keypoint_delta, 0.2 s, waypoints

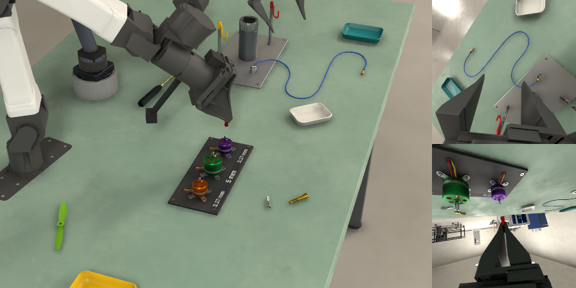R 22 768 1155, 76 64 13, -17 0 98, 4. L 166 736 1502, 38 88 -28, -92 33 -19, 75. Camera 857, 0 58 81, 100 0 0

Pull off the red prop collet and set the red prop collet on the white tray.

R500489500501498505503498497
